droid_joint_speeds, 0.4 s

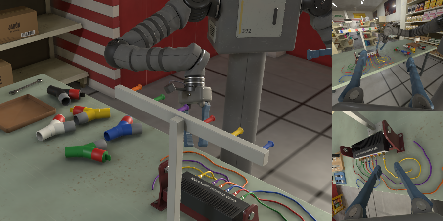R joints 50 59 -47 113 -161 99 69, 601 -348 161, 54 -5 -84, -71 -56 -42, 41. L joints 7 32 9 133 -96 84 -74, 390 123 326, 19 -98 -7, -96 -17 -23, 124. Camera 1862 -670 956, -87 16 -47, 17 99 2

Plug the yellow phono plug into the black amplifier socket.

done
